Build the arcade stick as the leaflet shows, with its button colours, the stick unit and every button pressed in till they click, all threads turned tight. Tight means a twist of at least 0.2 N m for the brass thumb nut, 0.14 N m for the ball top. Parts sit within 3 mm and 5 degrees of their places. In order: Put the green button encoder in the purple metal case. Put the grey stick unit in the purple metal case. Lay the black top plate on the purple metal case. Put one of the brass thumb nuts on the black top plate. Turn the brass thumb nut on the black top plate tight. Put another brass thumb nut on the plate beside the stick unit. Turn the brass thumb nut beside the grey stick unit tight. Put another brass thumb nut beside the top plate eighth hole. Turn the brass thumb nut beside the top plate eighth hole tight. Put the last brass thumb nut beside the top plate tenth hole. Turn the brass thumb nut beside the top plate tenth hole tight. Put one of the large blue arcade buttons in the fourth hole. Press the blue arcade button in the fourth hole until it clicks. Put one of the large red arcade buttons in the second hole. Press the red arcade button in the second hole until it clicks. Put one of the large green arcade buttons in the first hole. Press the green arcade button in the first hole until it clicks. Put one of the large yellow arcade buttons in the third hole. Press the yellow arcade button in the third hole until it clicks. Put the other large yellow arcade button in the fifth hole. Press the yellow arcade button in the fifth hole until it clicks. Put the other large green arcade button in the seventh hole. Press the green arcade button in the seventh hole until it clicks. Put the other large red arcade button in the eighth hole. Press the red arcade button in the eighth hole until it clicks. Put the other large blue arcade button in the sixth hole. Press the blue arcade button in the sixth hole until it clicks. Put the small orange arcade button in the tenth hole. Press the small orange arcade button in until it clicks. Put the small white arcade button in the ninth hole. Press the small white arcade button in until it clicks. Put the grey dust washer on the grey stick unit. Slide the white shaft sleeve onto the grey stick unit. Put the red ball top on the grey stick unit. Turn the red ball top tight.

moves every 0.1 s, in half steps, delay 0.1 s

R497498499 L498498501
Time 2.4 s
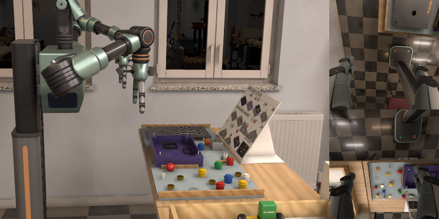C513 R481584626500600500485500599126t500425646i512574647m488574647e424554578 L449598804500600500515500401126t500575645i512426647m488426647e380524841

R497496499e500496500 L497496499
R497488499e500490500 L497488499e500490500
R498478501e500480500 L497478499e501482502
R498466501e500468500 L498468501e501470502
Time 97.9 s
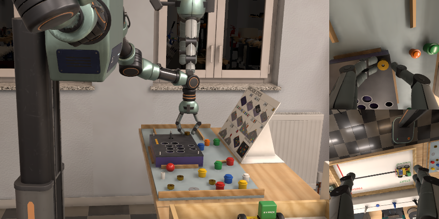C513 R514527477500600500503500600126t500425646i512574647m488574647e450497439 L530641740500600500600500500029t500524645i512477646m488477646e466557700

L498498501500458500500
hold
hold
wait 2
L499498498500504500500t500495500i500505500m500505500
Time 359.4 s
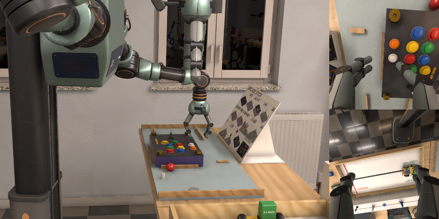C513 R515527457500600500503500600126t500425646i512574647m488574647e451497420 L539632702500600500401500487065t500542649i512460650m488460650e463556683

Lm500472496
Lt500515496i500484497
hold
Lt500502499
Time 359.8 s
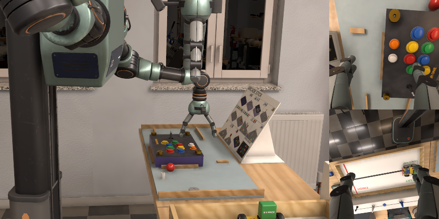C513 R515527457500600500503500600126t500425646i512574647m488574647e451497420 L539632702500600500401500487126t500575646i512428647m488427647e463556683

L497496499t500496500i500503500m500504500
L497486495t500488500i500512500m500512500
L497476486t500488500m500512500
L494478469500502500500t500490499i500510499m500511499
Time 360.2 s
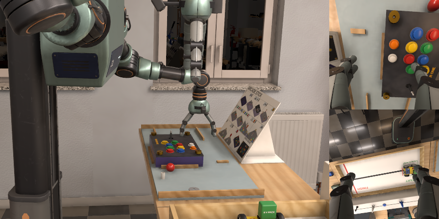C513 R515527457500600500503500600126t500425646i512574647m488574647e451497420 L539630701500600500401500487116t500568646i512434647m488435647e463556683

L493488449t500493499i500510499m500511499
L490502432498504501500t500494500i500511500m500512500
L490510423498504501500t500494500i500512500m500513500
L488514413498504501500t500493500i500512498m500514495
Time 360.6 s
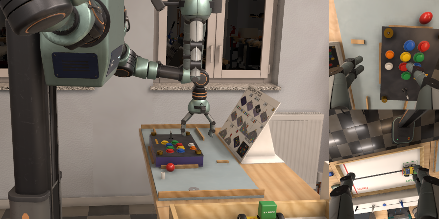C513 R515527457500600500503500600126t500425646i512574647m488574647e451497420 L537629691500600500401500490094t500558646i512447647m488448646e460555684

L489514410500504500500t500492500i500512494m500513491
L488516408500506500500t500492500i500512489m500514485
L488516408500506500500t500491499i500512486m500504493
L489516410500504500500t500491495i500504493m500504493
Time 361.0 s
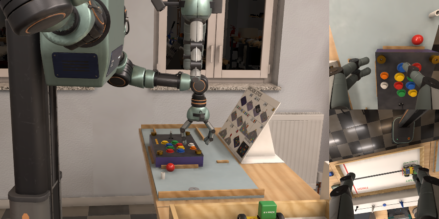C513 R515527457500600500503500600126t500425646i512574647m488574647e451496420 L535632672500600500400500493068t500549646i512463639m488466635e457564677

L490516407500504500500t500490491i500504494
L489516410500506500500t500490488
L489514410500506500500t500495493
L488516408t500497495i500500499
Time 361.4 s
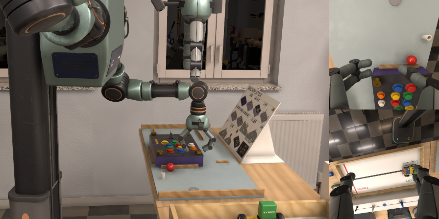C513 R515527457500600500503500600126t500425646i512574647m488574647e451496420 L534636654500600500400500496051t500536635i512469631m488468631e455575664

L488516408500504500500t500498496
L489516410500506500500t500497497
L488514413500506500500t500497501i500503499m500504499
L490514416498504501500t500501501i500500501m500501500
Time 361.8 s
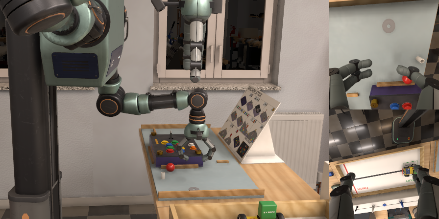C513 R515527457500600500503500600126t500425646i512574647m488574647e451496420 L532639635500600500400500500048t500533631i512469631m488468631e453585645

L491514425498504501500t500500498i500499500m500499500
L492512436500504500500i500499500m500498500
L492510448t500499498
L493506458500502500500
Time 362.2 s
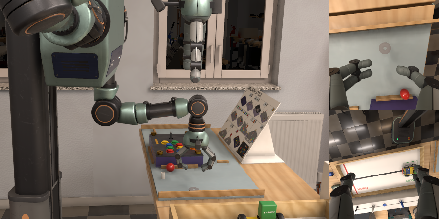C513 R515527457500600500503500600126t500425646i512574647m488574647e451496420 L530642620500600500400500503047t500533629i512469631m488469630e451589626

L493504472
L496502484
hold
hold
